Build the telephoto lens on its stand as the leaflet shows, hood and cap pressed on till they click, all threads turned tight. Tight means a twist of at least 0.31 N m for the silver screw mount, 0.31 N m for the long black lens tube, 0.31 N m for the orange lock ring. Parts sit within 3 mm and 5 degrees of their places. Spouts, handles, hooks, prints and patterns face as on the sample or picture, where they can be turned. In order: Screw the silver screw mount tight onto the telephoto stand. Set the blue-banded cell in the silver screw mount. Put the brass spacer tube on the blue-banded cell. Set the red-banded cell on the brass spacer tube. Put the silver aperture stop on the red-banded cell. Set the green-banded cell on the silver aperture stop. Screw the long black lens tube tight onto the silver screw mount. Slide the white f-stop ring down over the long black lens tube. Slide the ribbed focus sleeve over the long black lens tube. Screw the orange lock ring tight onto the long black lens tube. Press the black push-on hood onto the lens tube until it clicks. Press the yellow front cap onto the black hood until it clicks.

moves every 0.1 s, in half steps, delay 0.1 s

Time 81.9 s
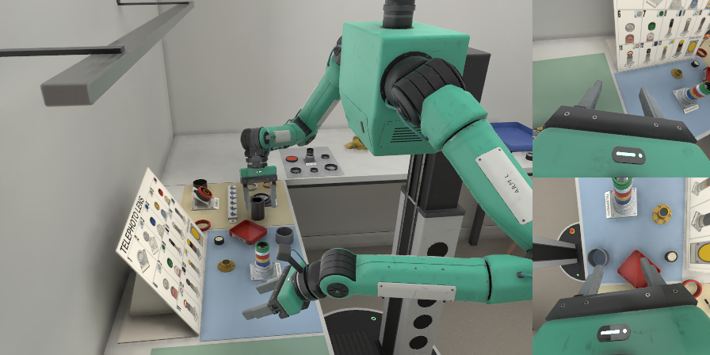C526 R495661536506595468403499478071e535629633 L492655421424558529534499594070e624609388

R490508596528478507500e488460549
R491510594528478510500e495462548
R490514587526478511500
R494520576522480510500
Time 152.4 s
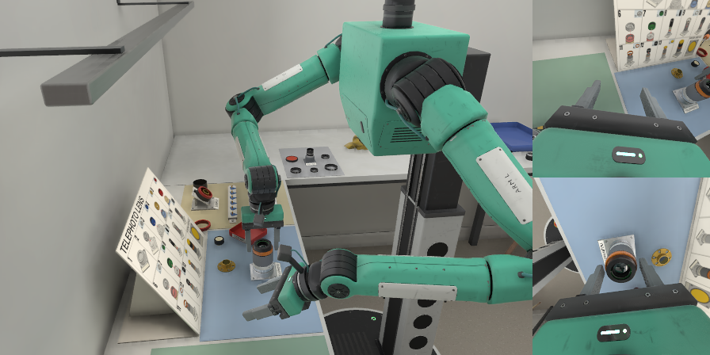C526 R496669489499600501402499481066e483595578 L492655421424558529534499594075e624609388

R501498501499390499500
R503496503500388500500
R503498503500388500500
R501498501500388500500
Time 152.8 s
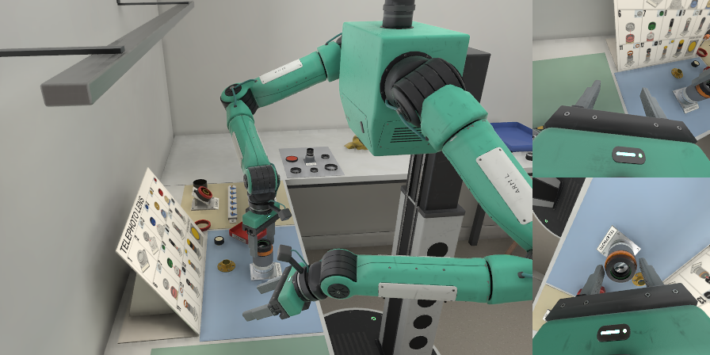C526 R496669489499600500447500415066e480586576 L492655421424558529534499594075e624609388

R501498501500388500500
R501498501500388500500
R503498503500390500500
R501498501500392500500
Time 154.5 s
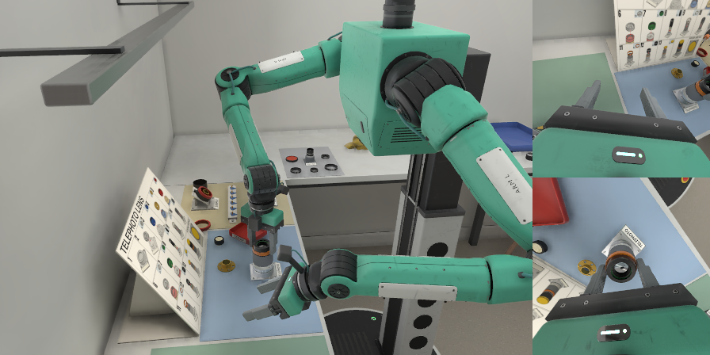C526 R496669489500600500583500445057e477573570 L492655421424558529534499594075e624609388

R501500501500580500500
R501500501500598500500
R501500501500606500500
R501500501500606500500
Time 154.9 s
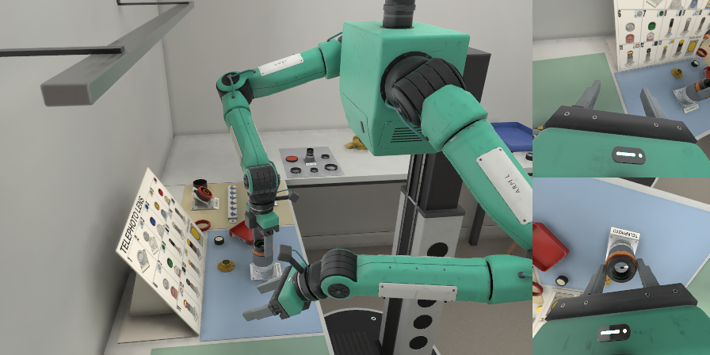C526 R496669489500600500536500407057e477577572 L492655421424558529534499594075e624609388

R501500501499606501500
R501500501499608501500
R501500501500608500500
R501500501500606500500
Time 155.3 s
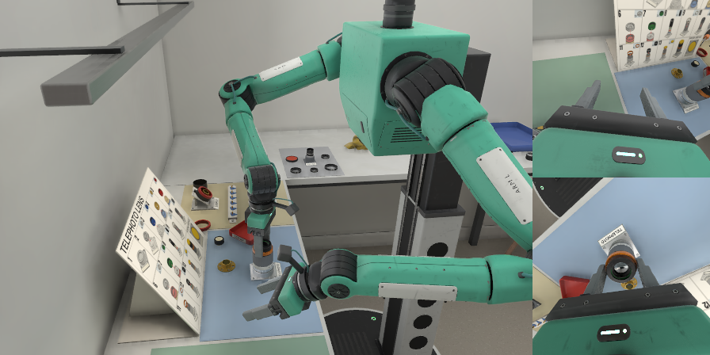C526 R496669489500600500459500409057e479584575 L492655421424558529534499594075e624609388

R501500501499606501500
R501500501499606501500
R501500501500606500500
R501500501500606500500
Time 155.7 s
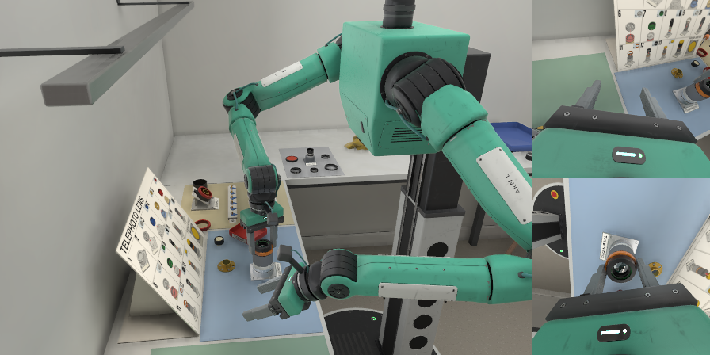C526 R496669489500600500407500463057e482591577 L492655421424558529534499594075e624609388

R501500501499608501500
R501500501500608500500e524546511
R501500501500606500500
R501500501500606500500
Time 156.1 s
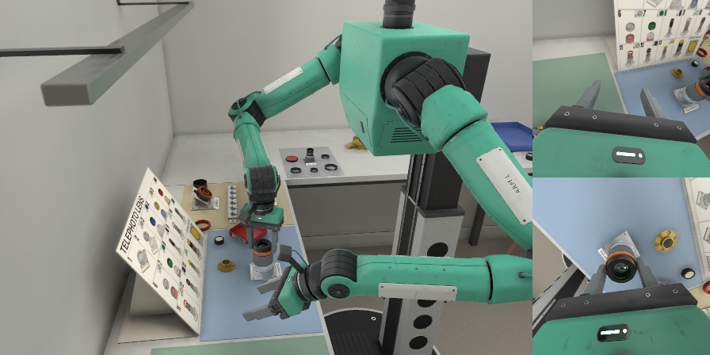C526 R496669489500600500408500540057e486600580 L492655421424558529534499594075e624609388

R501500501500606500500
R501500501500606500500
R501498501500606500500
R501498501500606500500
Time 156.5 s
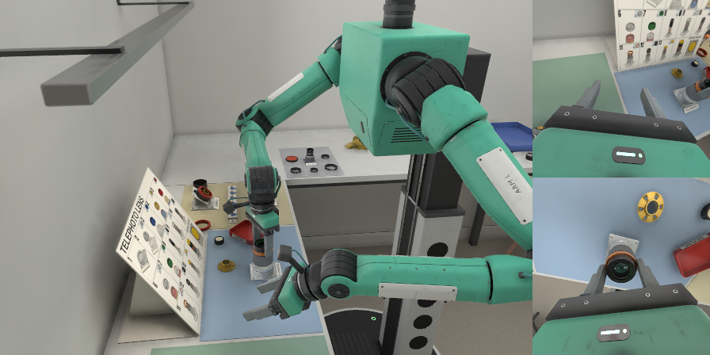C526 R496669489500600500471500596057e493611582 L492655421424558529534499594075e624609388

R501498501500608500500
R501498501500608500500
R501498501500606500500
R501498501500606500500
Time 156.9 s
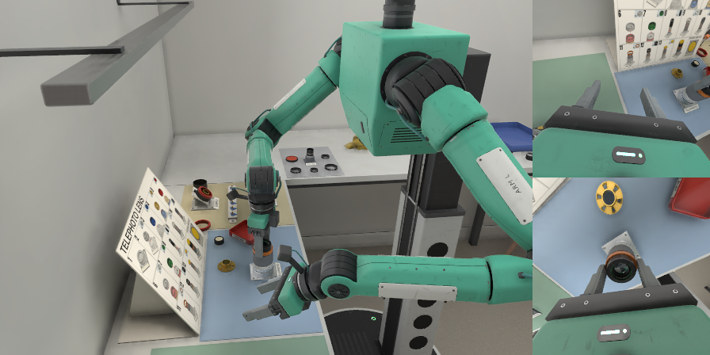C526 R496669489500600500539500592057e499618582 L492655421424558529534499594075e624609388

R501498501500606500500
R501498501500604500500
R501498501500590500500
R501498501500568500510
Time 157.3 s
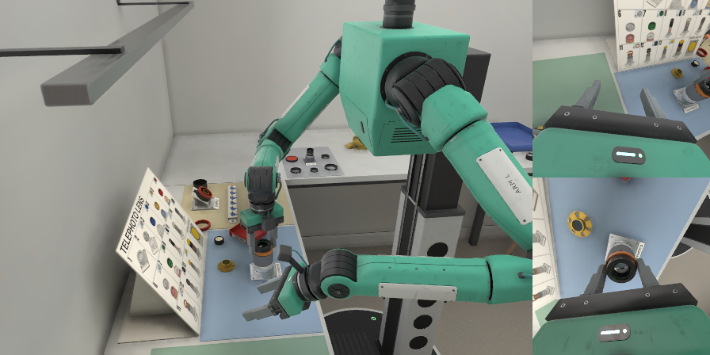C526 R496669489499600500594500534057e510629580 L492655421424558529534499594075e624609388

R501498501500538500509
hold
R503500503500502500500
hold
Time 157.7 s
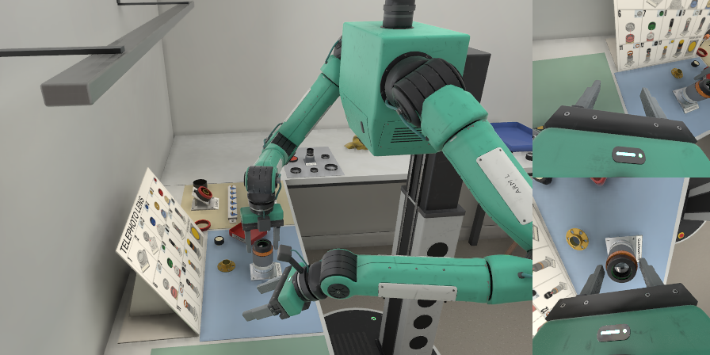C526 R496669489499600501599500517066e513631579 L492655421424558529534499594075e624609388

hold
hold
R501498501500472500500
R501498501500442500500
R500498503500416500500
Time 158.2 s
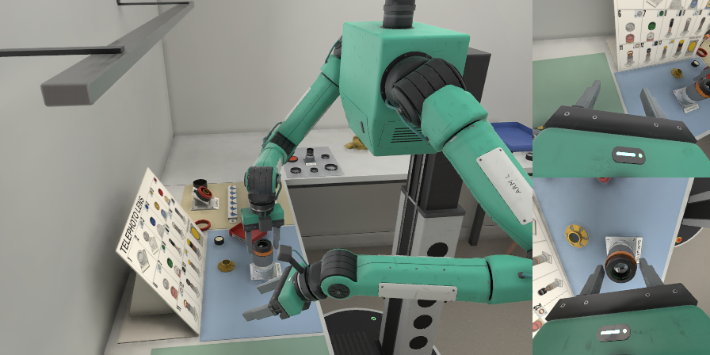C526 R496669489499600501595500530066e512630579 L492655421424558529534499594075e624609388

R501498501500398500500
R501498501500390500500
R501498501499390499500
R503498503499390499500
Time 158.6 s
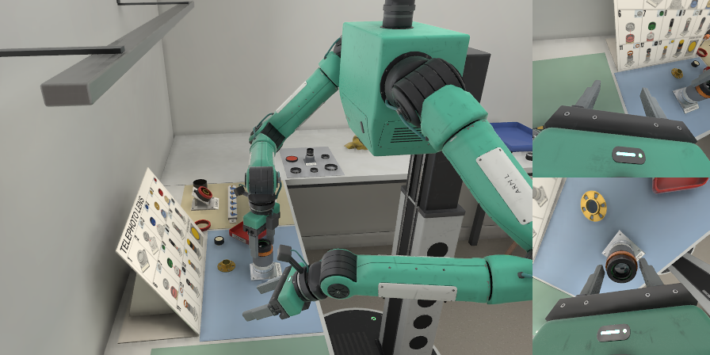C526 R496669489499600501550500586066e502622581 L492655421424558529534499594075e624609388

R503496503500388500500
R501496501500388500500
R501498501500388500500
R501498501500388500500
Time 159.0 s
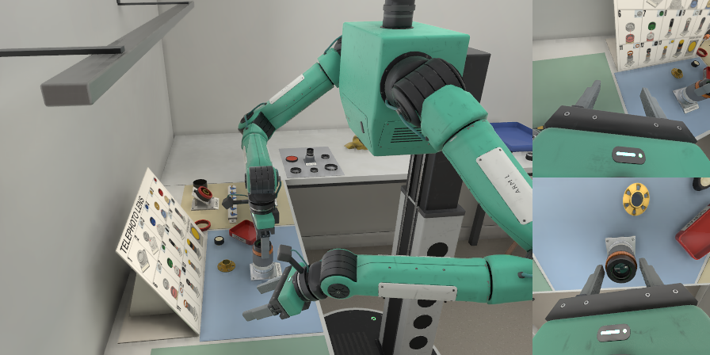C526 R496669489499600501472499596066e493612581 L492655421424558529534499594075e624609388

R501498501499390499500
R501498501499390499500
R503498503500388500500
R503496503500388500500
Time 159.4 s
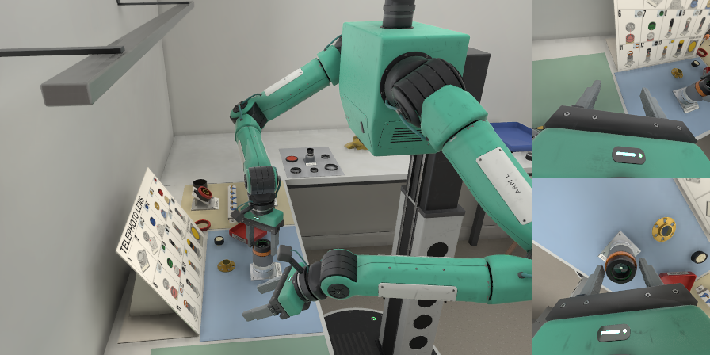C526 R496669489499600500411499545066e487602580 L492655421424558529534499594075e624609388

R501498501500390500500
R501498501499388499500
R501498501499388499500
R501498501500388500500
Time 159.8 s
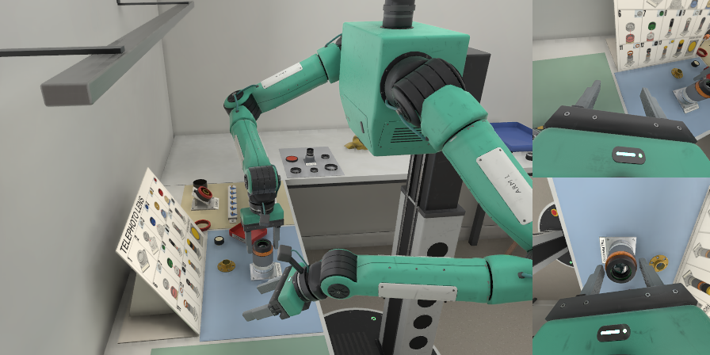C526 R496669489500600500406500465066e483593578 L492655421424558529534499594075e624609388

R501498501500390500500
R501498501500390500500
R501498504500388500500
R503498503500388500500
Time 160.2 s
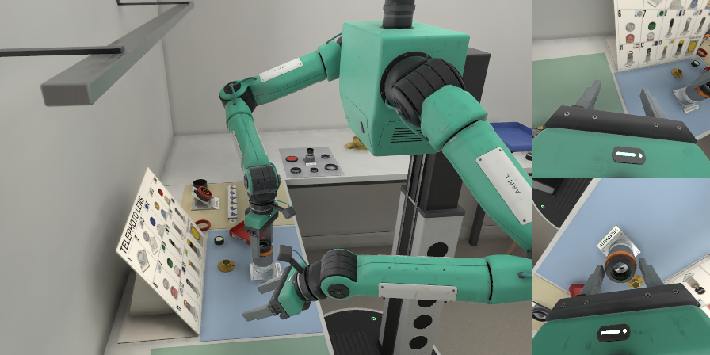C526 R496669489499600500461500408066e479585575 L492655421424558529534499594075e624609388

R501498501500388500500
R501498501500388500500
R501498501500390500500
R503498503500388500500
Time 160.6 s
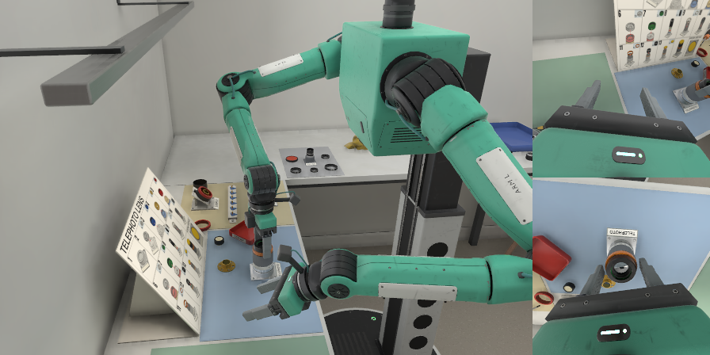C526 R496669489499600500540500409066e477578572 L492655421424558529534499594075e624609388

R503498503500392500500
R501498501500406500500
R501498501500428500500
R501498501500458500500
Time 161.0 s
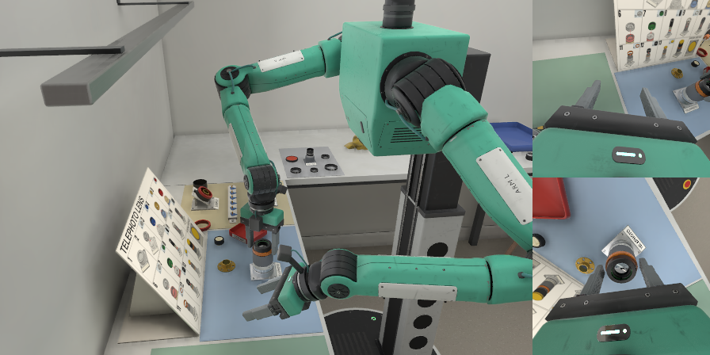C526 R496669489499600500591500459066e476572569 L492655421424558529534499594075e624609388

hold
hold
R503498503500502500481
hold
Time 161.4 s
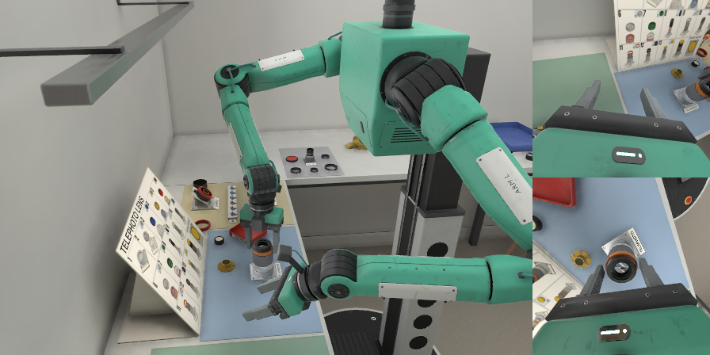C526 R496669489500600500595500470062e476571568 L492655421424558529534499594075e624609388

R500498503
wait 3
R500498503500526500500
R500498503500554500500
R500498503500578500500
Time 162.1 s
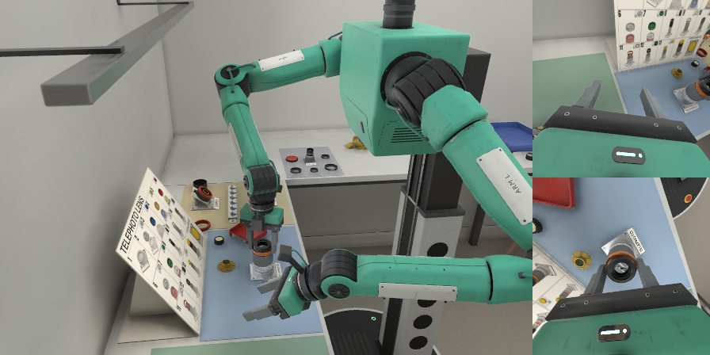C526 R496669489500600500591500458057e476572569 L492655421424558529534499594075e624609388

R500498503500596500500
R501498501500604500500
R501498501500606500500
R501498501500606500500
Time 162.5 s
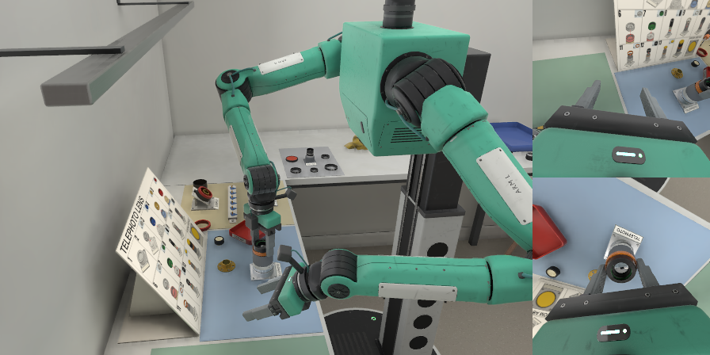C526 R496669489500600500552500414057e477576571 L492655421424558529534499594075e624609388

R501498501500606500500
R501498501499604501500
R501498501499604501500
R501498501500606500500
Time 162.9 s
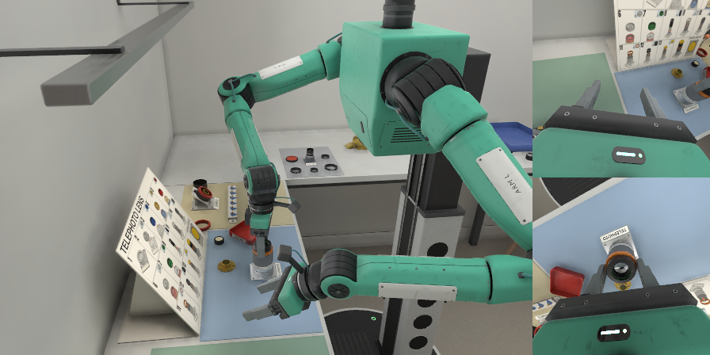C526 R496669489499600500468500405057e479584575 L492655421424558529534499594075e624609388

R501498501500606500500e515542516
R501498501499604501500
R501498501499604501500
R501498501500604500500
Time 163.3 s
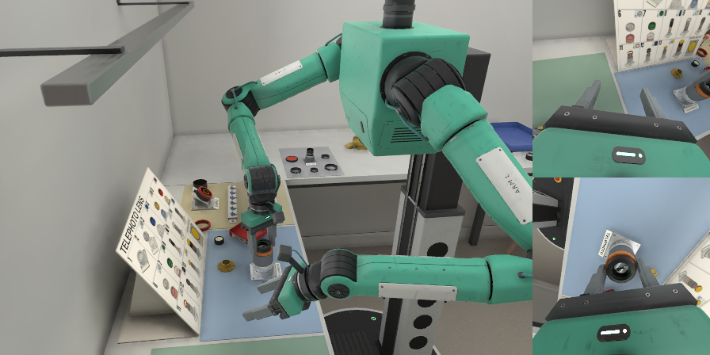C526 R496669489500600500411500454057e482592578 L492655421424558529534499594075e624609388

R501498501500606500500
R501498501500606500500
R501498501500604500500
R501498501500604500500
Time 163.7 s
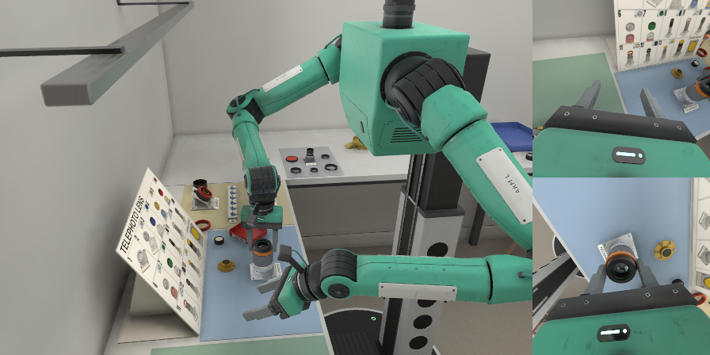C526 R496669489500600500402500519057e485598579 L492655421424558529534499594075e624609388

R501498501500606500500
R501498501500606500500
R501498501500606500500
R501498501500604500500
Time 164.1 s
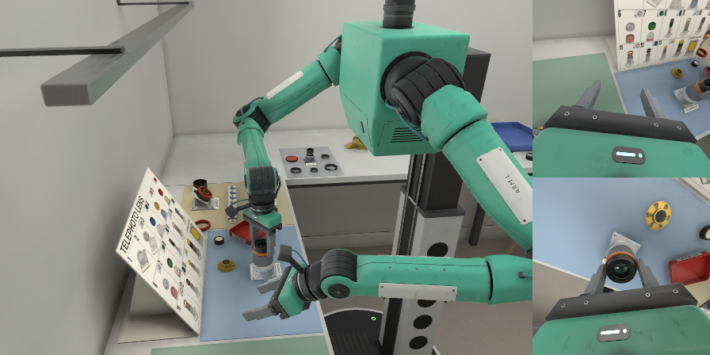C526 R496669489500600500451500587057e492609581 L492655421424558529534499594075e624609388

R501498501500604500500
R501498501500604500500
R501498501500602500500
R501498501500586500500
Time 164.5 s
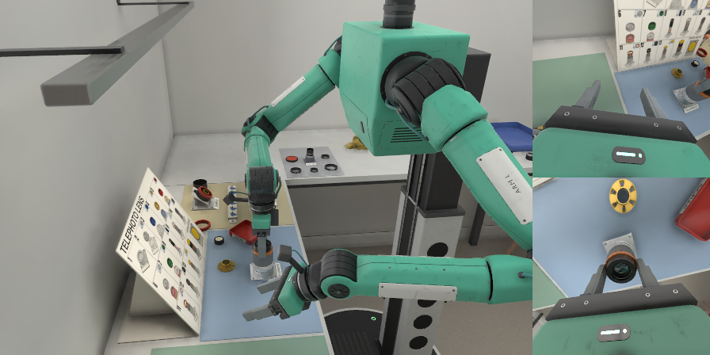C526 R496669489500600500522500598058e498618582 L492655421424558529534499594075e624609388

R501500501500572500500
R501500501500562500500
R501500501500562500500
R503500500500560500500
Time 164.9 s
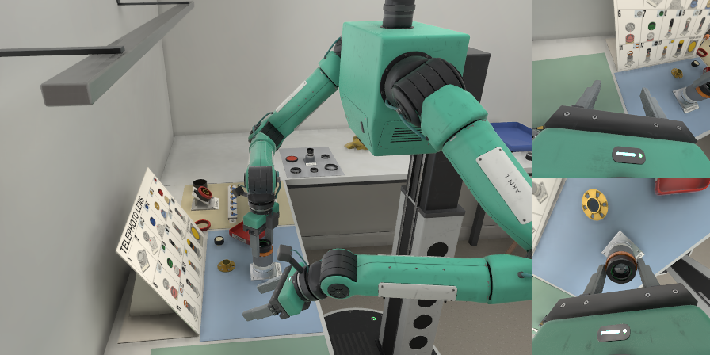C526 R496669489500600500560500580058e502621581 L492655421424558529534499594075e624609388

R503500500500558500500
R501500501500554500500
R500500503500546500500
R501500501500530500500
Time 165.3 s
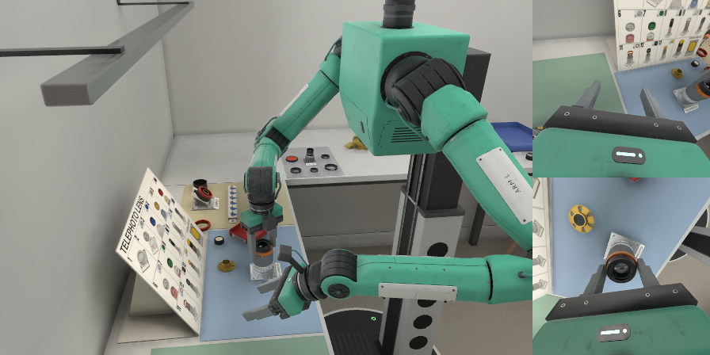C526 R496669489500600500586500551057e507627580 L492655421424558529534499594075e624609388

R501498501
hold
hold
R501498501501508501517
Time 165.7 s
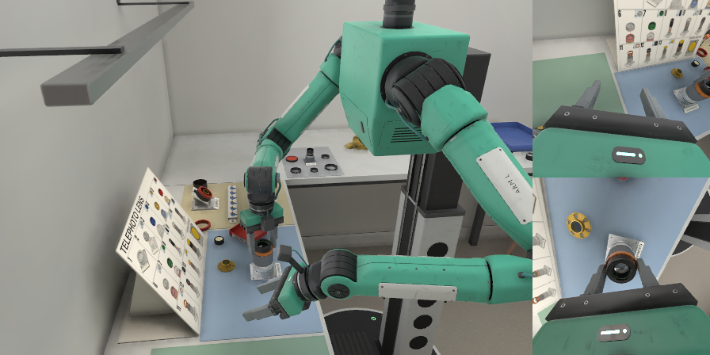C526 R496669489500600500589500545057e508627580 L492655421424558529534499594075e624609388

hold
hold
hold
hold
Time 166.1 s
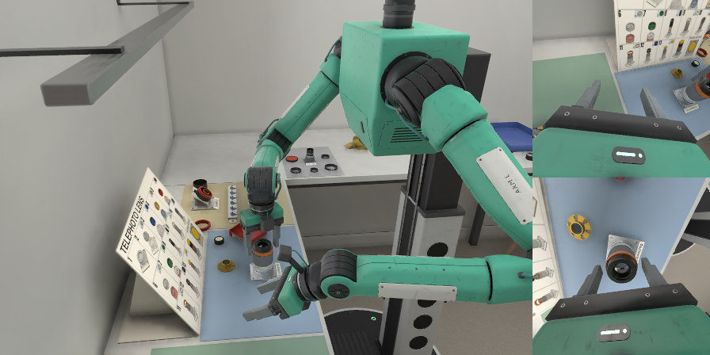C526 R496669489500600501591500542074e508627580 L492655421424558529534499594075e624609388

hold
R501484504500496500500
R500468508501492501500
R487458531504488502500
R476456557507484505500e460464542
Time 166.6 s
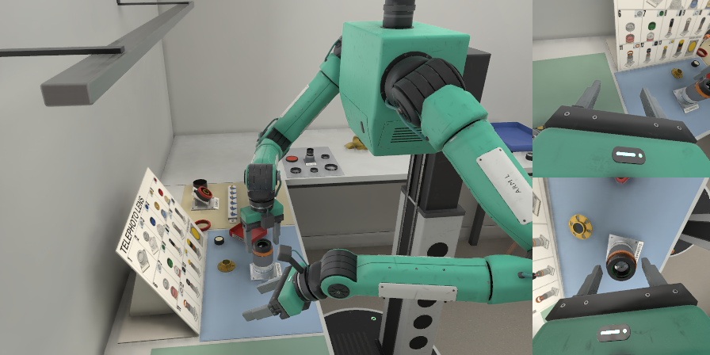C526 R495665490499600501589500546074e506625581 L492655421424558529534499594075e624609388

R465464583507480505500e450448570
R460476596507476505500e461452582
R457484601508476506500e472456585
R460488602508478506500e469442588
